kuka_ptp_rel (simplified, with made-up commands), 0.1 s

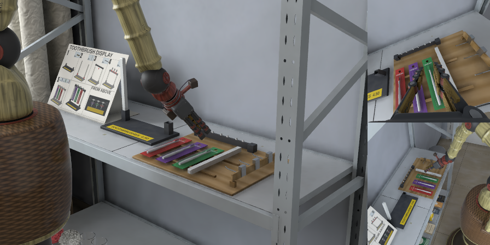R joints 24 10 59 93 -53 -30 -140, 613 -139 122, 67 14 -73, -3 -98 -21, 27. Torso joints 255. Base. Camera -355 -1475 707, 53 78 -32, 82 -57 -2

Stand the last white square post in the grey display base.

PTP_REL {A1 1.19, A2 0.48, A3 0.33, A4 -1.37, A5 -1.80, A6 -0.09, A7 -3.00}
